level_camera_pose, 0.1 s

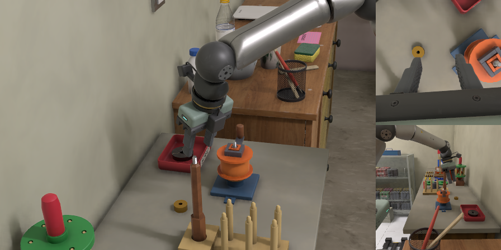R -10 609 1042, -18 95 25, 77 -2 63, 48. Camera 1518, -3 47 88, 100 5 0
R497652511482595525577498563048

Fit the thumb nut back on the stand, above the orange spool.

R490661507489598515576499565048
